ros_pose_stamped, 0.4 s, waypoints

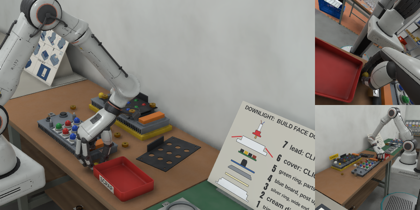R 398 -84 22, 0 0 -100, -96 28 0, 17, tips 22 45 177, 34 81 179, 9 85 178, -14 57 94, -30 56 85. Base. Camera -459 -1275 909, 64 65 -41, 72 -69 1
pose: {position: {x: 0.3983, y: -0.0843, z: 0.0224}, orientation: {x: 0.601, y: -0.799, z: 0.002, w: 0.001}}
gripper: {position: 0.0169}
thumb: {thumb_x: 0.0215, thumb_y: 0.0449, thumb_z: 0.1767}
index: {index_x: 0.0336, index_y: 0.0814, index_z: 0.1785}
middle: {middle_x: 0.0089, middle_y: 0.0848, middle_z: 0.1782}
ring: {ring_x: -0.0139, ring_y: 0.0570, ring_z: 0.0939}
little: {little_x: -0.0304, little_y: 0.0557, little_z: 0.0846}
base: {forward: 0.0000, left: 0.0000, turn_left: 0.000}

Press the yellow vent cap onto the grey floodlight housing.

pose: {position: {x: 0.3977, y: -0.0839, z: 0.0218}, orientation: {x: 0.601, y: -0.799, z: 0.002, w: 0.001}}
gripper: {position: 0.0003}
thumb: {thumb_x: 0.0224, thumb_y: 0.0538, thumb_z: 0.1739}
index: {index_x: 0.0328, index_y: 0.0773, index_z: 0.1769}
middle: {middle_x: 0.0089, middle_y: 0.0805, middle_z: 0.1761}
ring: {ring_x: -0.0139, ring_y: 0.0570, ring_z: 0.0899}
little: {little_x: -0.0294, little_y: 0.0557, little_z: 0.0806}
base: {forward: 0.0000, left: 0.0001, turn_left: 0.000}
